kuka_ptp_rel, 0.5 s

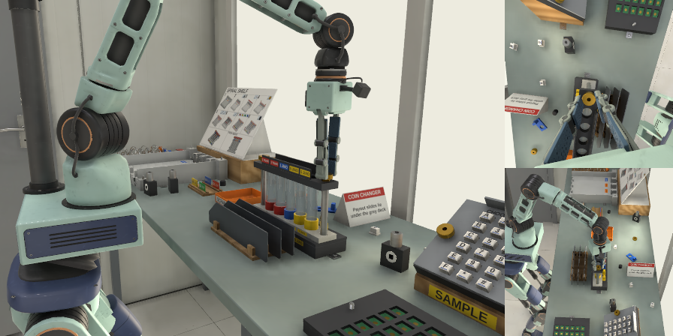R joints 43 23 25 95 -11 65 -131, 481 -191 201, 0 0 -100, -89 -45 0, 29. Torso joints 355. Base. Camera -27 -887 383, 42 88 -21, 90 -43 0

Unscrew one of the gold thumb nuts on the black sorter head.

PTP_REL {A1 -1.72, A2 -0.95, A3 -2.36, A4 -0.79, A5 1.39, A6 1.14, A7 10.93}
GRIP(43.6)
